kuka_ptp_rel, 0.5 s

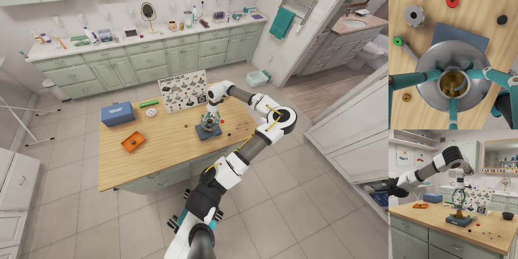R joints 42 130 -56 102 -62 75 30, 249 -617 1032, 1 0 -100, -62 78 0, 47, tips 0 -29 198, 26 16 199, -27 15 199. Torso joints 327. Base. Head -59 58. Camera 55 -71 1838, 27 -45 -85, -85 -52 0

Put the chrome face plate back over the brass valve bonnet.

PTP_REL {A1 -0.45, A2 -0.62, A3 0.00, A4 -0.93, A5 0.28, A6 0.32, A7 -0.01}
GRIP(32.7)
